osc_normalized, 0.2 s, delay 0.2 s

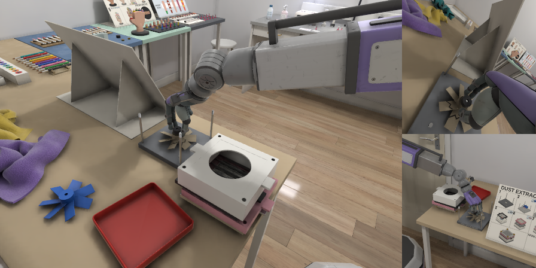R 731 50 821, -1 2 -100, 94 -34 -2, 31, tips 15 24 122, 24 70 123, 6 71 122, -8 31 78, -18 32 70. Base. Camera 391 517 1216, 40 -71 -58, -85 -52 5

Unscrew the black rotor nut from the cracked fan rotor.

[0.002, -0.002, -0.003, 0.000, -0.002, -0.641, 0.34, 0.000, 0.000, 0.000, 0.000, 0.000, 0.000, 0.000, 0.000, 0.000, 0.000, 0.000, 0.000, 0.000, 0.000, 0.000, 0.000, 0.000, 0.000]
